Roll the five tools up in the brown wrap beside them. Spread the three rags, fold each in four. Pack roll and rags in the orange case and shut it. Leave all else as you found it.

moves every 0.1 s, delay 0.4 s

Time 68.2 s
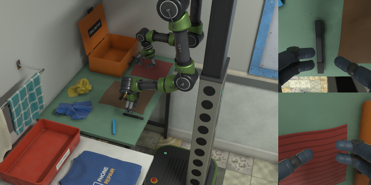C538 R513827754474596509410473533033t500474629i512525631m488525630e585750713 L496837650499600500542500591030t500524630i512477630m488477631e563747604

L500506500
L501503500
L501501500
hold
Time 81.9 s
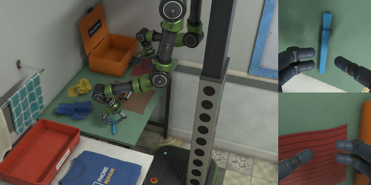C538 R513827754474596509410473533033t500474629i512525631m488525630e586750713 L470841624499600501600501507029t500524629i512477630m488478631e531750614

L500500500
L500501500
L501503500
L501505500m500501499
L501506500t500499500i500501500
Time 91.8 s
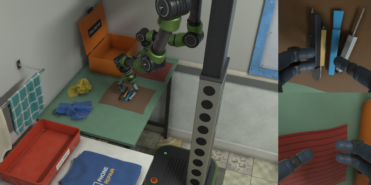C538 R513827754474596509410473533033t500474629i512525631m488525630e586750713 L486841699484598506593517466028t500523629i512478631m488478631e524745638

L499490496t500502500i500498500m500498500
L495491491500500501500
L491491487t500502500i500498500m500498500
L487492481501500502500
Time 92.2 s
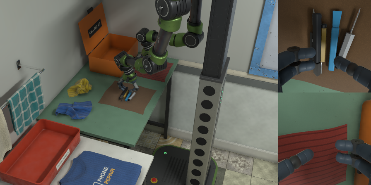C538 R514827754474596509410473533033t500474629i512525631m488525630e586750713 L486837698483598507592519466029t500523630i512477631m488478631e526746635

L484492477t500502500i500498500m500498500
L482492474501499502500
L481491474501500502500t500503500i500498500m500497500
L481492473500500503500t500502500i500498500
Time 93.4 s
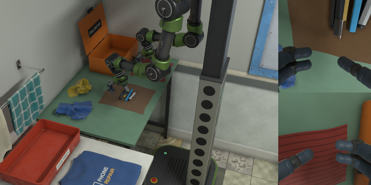C538 R513827754474596509410473533033t500474629i512525631m488525630e586750713 L471830679478597509591524466040t500529630i512472631m488472631e529749624

Lt500506505i500494505m500494505
Lt500520514i500480514m500480514
Lt500535516i500465516m500465516
Lt500535510i500463509m500462509
Lt500522503
Lt500513499i500488499
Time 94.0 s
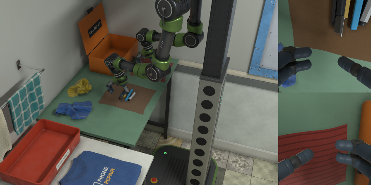C538 R513827754474596509410473533033t500474629i512525631m488525630e586750713 L471830679478597508591524466047t500533633i512468634m488469634e529749624

Lt500506499
Lm500499500
Ri500501500
Rt500493506i500506505m500506506
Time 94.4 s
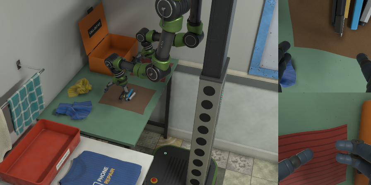C538 R513827754474596509410473533033t500474629i512525631m488525630e586750713 L471830679478597508591524466123t500569647i512430647m488429647e529749624

Rt500478515i500521514m500521515
Rt500462516i500537516m500538516
Rt500463510i500540509m500540509
Ri500527502
Rt500487499i500513499m500513499
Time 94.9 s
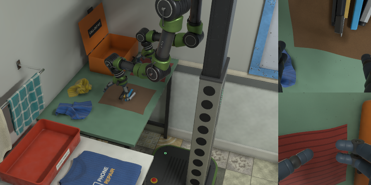C538 R513827754474596509410473533042t500470633i512529634m488529634e586750713 L471830679478597508591524466126t500575646i512426647m488426647e529749624

Rm500504499
hold
R500499499i500499500 Lt500499500i500501500m500501500
R499499497t500504501i500496501m500497501 L499499500t500495501i500504501m500504501
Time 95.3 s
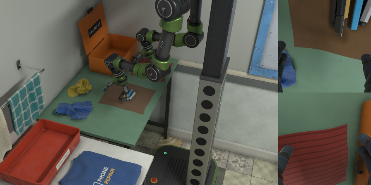C538 R513827754474596509410473533122t500431647i512570647m488570647e586750713 L471830679478597508591524466126t500575646i512426647m488426647e529749624

R497499493t500503500i500497500m500496500 L498499500t500497500i500503500m500503500
R494499489t500501501i500499501m500498501 L496499501t500498501i500502501
R492499486t500503501i500498501m500497501 L495499501500500499500t500497501i500503501m500503501
R490499484499500499500t500503499i500496499m500496499 L494499501t500496499i500504499m500504499
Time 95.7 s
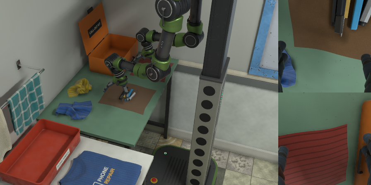C538 R513827754474596509410473533126t500425646i512573647m488574647e586750713 L471830679478597508591524466126t500575646i512426647m488427647e529749624

R490499483t500506499i500494499m500497499 L494499501t500498499i500503499
R490498483t500501499i500498499m500498499 L495499501500500499500t500498499i500502499m500502499
R491498482t500503499i500497499m500496499 L495499501t500496500i500504500m500504500
R491498483t500504500i500496500m500495500 L494499501499500499500t500496500m500505500
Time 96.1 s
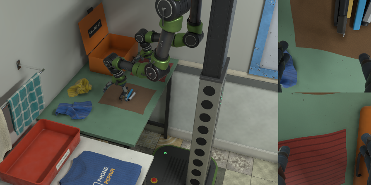C538 R511827750474596510410473533124t500429647i512570648m488570648e585750713 L470829679478597508591523466123t500570647i512430648m488430648e528748625

R491499483i500495500m500495500 L494499501t500496500i500504500m500505500
R491499483500500499500t500504500i500495500m500495500 L494499501t500496500i500504500m500505500
R490499483t500504500i500495500m500495500 L494499501500500499500t500496500i500504500m500505500
R490498483t500504500i500495500m500495500 L494498501t500496500i500504500m500505500
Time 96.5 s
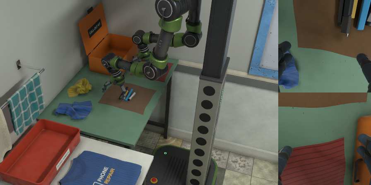C538 R507826744475596509409474533113t500434646i512564647m488564647e584750714 L467829680479598508591522466113t500566646i512435647m488436647e526748626

R490499484499500500500t500507500i500495500m500495500 L495499501500500499500t500496500i500504500m500505500
R490499485t500504500i500495500m500495500 L495499501500500499500t500496500i500504500m500505500
R489499486499500499500t500507500i500495500m500495500 L495499501t500496500i500504500m500505500
R488499487t500504500i500495500m500495500 L494499501499500499500t500496500i500504500m500505500
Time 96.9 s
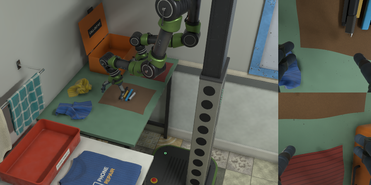C538 R503826738476597509409475533102t500439646i512558647m488558646e582750715 L465829680480598507592521466102t500561646i512440647m488442647e523747628

R487499489t500507500i500495500m500495500 L494499501t500493500i500504500m500505500
R487500491499500499500t500504499i500495500m500495500 L494499502499500499500t500496500i500504500m500505500
R486500494499500498500t500504499i500495500m500495500 L495499501500500499500t500496500i500508500m500505500
R485500496t500505500i500495500m500495500 L495498501500500499500t500496500i500505500m500505500
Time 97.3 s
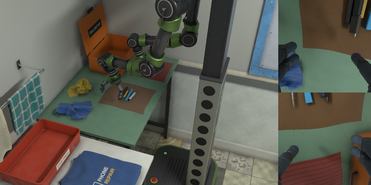C538 R499826733477597508409475533089t500446646i512552647m488552646e580750716 L463829681481598507592520466092t500556646i512445647m488448647e521746630

R483500498499500498500t500506500i500495500m500495500 L495499501t500492500i500505500m500505500
R483501499t500506500i500495500m500495500 L494499501500500499500t500496500i500505500m500505500
R482501500499500498500t500505500i500495500m500495500 L494499501t500496500m500505500
R482501501t500505500i500495500m500495500 L494498501500500499500t500496500i500505500m500505500
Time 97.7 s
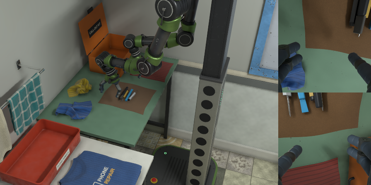C538 R494826730479597508409477534078t500452645i512547647m488547646e574750717 L460829681483598506592518466081t500551646i512451647m488454647e518745632

R482501501499500498500t500502500i500499500m500499500 L495499501i500505500m500505500
R482501501500500498500t500506500i500496500m500496500 L494499501499500499500t500496500i500505500m500505500
R481500502500500498500i500495500m500495500 L495499501t500495500i500505500m500505500
R481501502499500498500t500505500 L495498501500500499500i500505500m500505500
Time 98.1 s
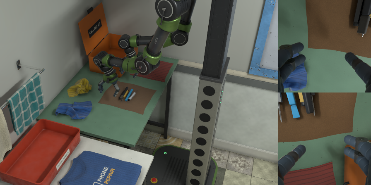C538 R487827730481598507408480534064t500459645i512540647m488540646e564749719 L458829682484599506592517466068t500544646i512457647m488460647e515744633

R481501502499500498500t500505500i500495500m500495500 L495499501500500499500t500495500i500505500m500505500
R482501502499500498500t500505500i500495500m500495500 L494499502t500495500i500505500m500505500
R482500502t500505500i500495500m500495500 L494499502499500499500t500494500i500505500m500505500
R485500502500500499500i500495500m500495500 L496499501t500495500i500505500
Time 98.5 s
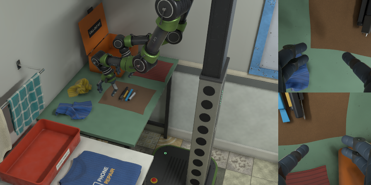C538 R481827731484598506408482534055t500464645i512536647m488536646e558748720 L456829683485599505593516466058t500539646i512462647m488465647e513743635

R488500501500500499500i500498500m500498500 L497498501t500499500i500501500m500501500
Rt500506499i500496499m500496499 Lt500495498i500504499m500504499
Rt500502500i500499500m500499500 L500499499t500497500i500503500m500501500
Rt500499500i500499500m500499500 Lt500496499i500503499m500502499
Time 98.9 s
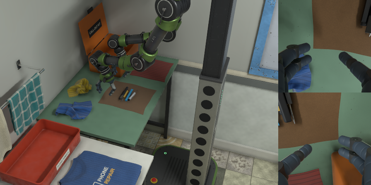C538 R474828732486599505407485534045t500470645i512531647m488531646e549745721 L454829683486599505593514465047t500533646i512468647m488471647e510742637

Lt500495499i500504499m500503499
Lt500501500i500501500m500499500
R500500500 L501500500t500502501m500498501
R500505500e497504501 L501504500i500499501e498504501
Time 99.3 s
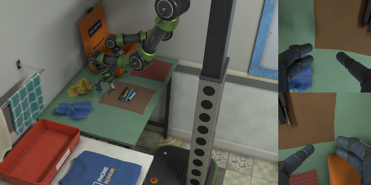C538 R472828732487599505407486534038t500473645i512528646m488528646e544743722 L453828683487599504593514465040t500529645i512471646m488473646e509741638

R501513500e497512501 L501512500e498512501
R501521500e497520501 L501521499e498519501
R501525500e497523501 L501525499e497523501
R501524499e498524501 L501524500e498524501
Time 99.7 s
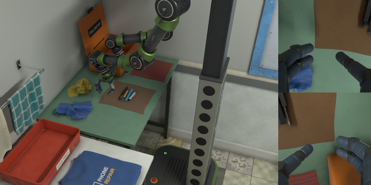C538 R472828732487599505407486534040t500471645i512528646m488528646e544743722 L453828683487599504593514465039t500529645i512473646m488473646e509741638

R501518499e499521500 L501518500e499521500
Re499512500 Le499512500
hold
hold
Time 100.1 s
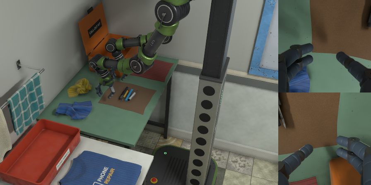C538 R472836732487599505407486534040t500471645i512528646m488528646e544749722 L453836683487599504593514465040t500529646i512472647m488472647e509746638

L501500499
hold
hold
R500500500499500499500 L500501500500500499500
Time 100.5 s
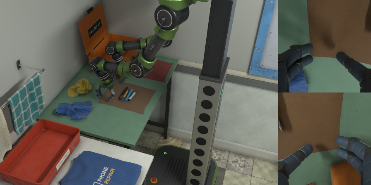C538 R472839732487599505407486534040t500471645i512528646m488528646e544754722 L453839684487599505593514465040t500529646i512472647m488472647e509752637

R500502500 L500502500500500498500
R500503500499500498500 L500503500500500497500
R501505500499500497500 L500504500499500497500
R501505500499500496500 L500505500499500497500
R500505500499500496500 L500506500499500497500
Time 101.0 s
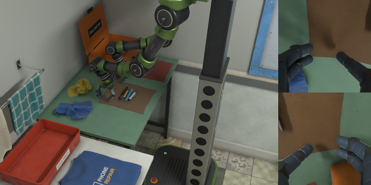C538 R472840732487599505407486534040t500471645i512528646m488528646e544754722 L453840683487599504593514465040t500529646i512472647m488472647e509752638

R500505500499500496500 L499505500499500497500
R500506499499500496500 L500505499498500496500
R500506499499500497500 L499505500498500496500
R500505500499500497500 L500505500499500496500
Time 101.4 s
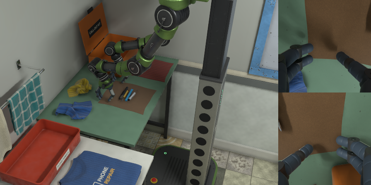C538 R472842732491600503407491535040t500471645i512528646m488528646e539752723 L453842684491600503593510465040t500529646i512472647m488472647e504749641

R501504500499500497500 L500504500499500497500
R501502500499500498500 L501503499
hold
L502502499500500500500
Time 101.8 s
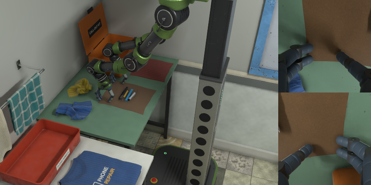C538 R471844732495600502406495535040t500471645i512528646m488528646e535749724 L452844684495600502594505465040t500529646i512472647m488472647e500746643

R501501500
R501501500500500500500t500499501
L501501499
hold
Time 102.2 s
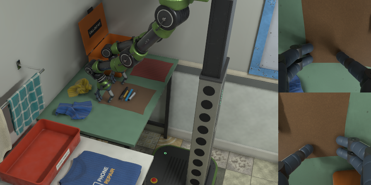C538 R471845732498600501406498535040t500471645i512528646m488528646e531747725 L452845684498600501594502465040t500529645i512472647m488472647e496742646

hold
R502501499t500501500i500498500m500498500 L502501499
R503501499t500506498i500496499m500496499 L503502499t500493499i500505499m500505499
R504501499t500514496i500489498m500490498 L504502498t500484495i500512497m500512497
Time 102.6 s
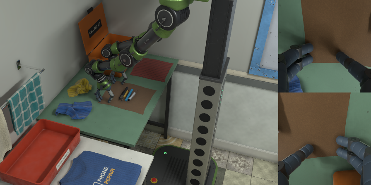C538 R471845732498600500406498535040t500471645i512528646m488528646e531747725 L452845684499600501594502465039t500529645i512472647m488472647e495742647

R503501499t500523492i500483495m500483495 Lt500496500i500505500m500505500
R504500498t500523491i500481494m500481494 L504500498t500497500i500504500m500504500
Rt500517493i500484495m500484495 Lt500489497i500510498m500509498
R504499498t500486507i500508504m500508504 L505500498t500479491i500517494m500517494
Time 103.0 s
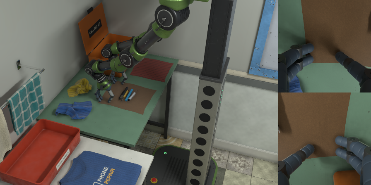C538 R472845732498600500406498535034t500475644i512526646m488526646e531747725 L453845684499600501594501465034t500526645i512475646m488475646e496742646

R504499499t500486508i500509505m500509505 L505500498t500480491i500517494m500517494
R504499499t500493505i500505503m500504503 Lt500489496i500511497m500511497
R503499499t500497502i500501502m500501502 L504499498t500495499i500506499m500505499
R504500499t500505498i500496499m500496499 Lt500496500i500505499m500505499
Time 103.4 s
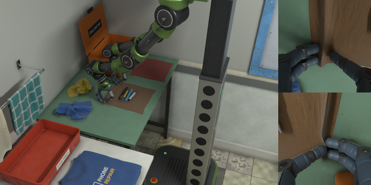C538 R473845732498600500406498535000t500494638i512510642m488511642e533748724 L453845683498600501594502465012t500514642i512485644m488485644e497744645

R504500498t500513494i500489496m500489496 L504499499i500506499
R505500498t500521490i500483493m500483493 L504499499m500506499
Rt500518491i500485494m500485494 L504499499t500493497i500509497m500508497
R504499499i500488495m500488495 L504499498t500487494i500513494m500513495
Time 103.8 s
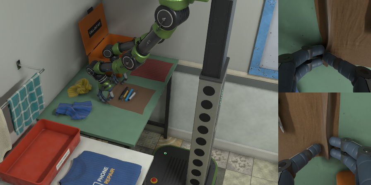C538 R473845732498600501406498535014t500485644i512516646m488516646e534749724 L454845683498600501594502465000t500506640i512491643m488491643e499745644

R504499499i500488495m500488495 L504499498t500486493i500514494m500513494
R504500498t500513493 L505499497t500486493m500514494
R504499498i500488495 L505499498t500486493
Rm500488495 Li500515493m500514494
